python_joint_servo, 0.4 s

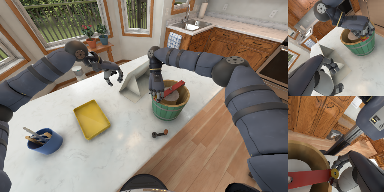R joints 93 13 -104 60 125 -108 -136, 519 -96 222, 0 1 -100, -100 -6 0, 21, tips 16 28 124, 24 63 125, 6 65 125, -10 43 56, -22 42 51. L joints 76 45 -64 100 81 -70 1, 568 133 294, 0 0 -100, -64 77 0, 34, tips 15 -23 124, 23 -71 126, 6 -71 126, -10 -40 67, -22 -39 60. Torso joints 873. Base. Head -2 48. Camera 128 -4 663, 67 -2 -74, -4 -100 0
right.servo_j([1.624, 0.227, -1.812, 1.046, 2.177, -1.878, -2.371])
right.gripper.move(0.021)
right.move_thumb(0.016, 0.028, 0.124)
right.move_index(0.024, 0.063, 0.125)
right.move_middle(0.006, 0.065, 0.125)
right.move_ring(-0.010, 0.043, 0.056)
right.move_little(-0.022, 0.042, 0.051)
left.servo_j([1.320, 0.778, -1.119, 1.737, 1.417, -1.222, 0.024])
left.gripper.move(0.034)
left.move_thumb(0.015, -0.023, 0.124)
left.move_index(0.023, -0.071, 0.126)
left.move_middle(0.006, -0.071, 0.126)
left.move_ring(-0.010, -0.040, 0.067)
left.move_little(-0.022, -0.039, 0.060)
torso.move(0.873)
base.move(0.000, 0.000, 0.000)
head.move(-0.037, 0.837)

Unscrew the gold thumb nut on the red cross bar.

right.servo_j([1.615, 0.256, -1.792, 1.059, 2.208, -1.835, -2.258])
right.gripper.move(0.009)
right.move_thumb(0.016, 0.027, 0.124)
right.move_index(0.024, 0.065, 0.125)
right.move_middle(0.006, 0.066, 0.125)
right.move_ring(-0.010, 0.042, 0.056)
left.servo_j([1.319, 0.778, -1.118, 1.736, 1.418, -1.222, 0.023])
left.move_thumb(0.015, -0.022, 0.124)
left.move_index(0.023, -0.072, 0.126)
left.move_middle(0.006, -0.072, 0.125)
left.move_little(-0.021, -0.039, 0.059)
